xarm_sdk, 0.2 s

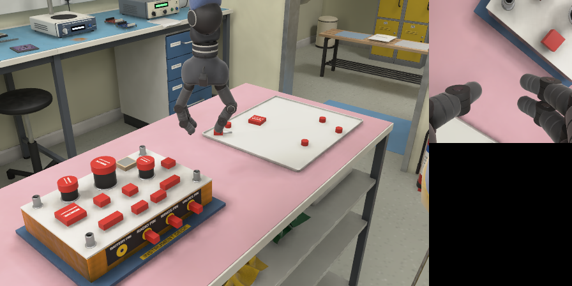R 716 -146 164, 0 1 -100, 85 52 1, 45, tips 0 -35 176, 15 33 178, -15 33 178. Base. Camera 108 608 616, 54 -70 -46, -79 -61 0
arm.set_servo_cartesian([716.3, -145.9, 163.9, 179.4, -0.4, 121.7])
arm.set_gripper_position(252)
arm.move_thumb(0.0, -34.6, 176.3)
arm.move_index(15.2, 33.2, 178.4)
arm.move_middle(-15.2, 33.0, 178.2)
base.move(0.0, 0.0, 0.0)

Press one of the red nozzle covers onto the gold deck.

arm.set_servo_cartesian([695.4, -204.3, 155.6, 179.9, -0.5, 122.7])
arm.set_gripper_position(253)
arm.move_thumb(0.0, -34.7, 176.2)
arm.move_index(15.2, 33.3, 178.4)
arm.move_middle(-15.2, 32.9, 178.3)
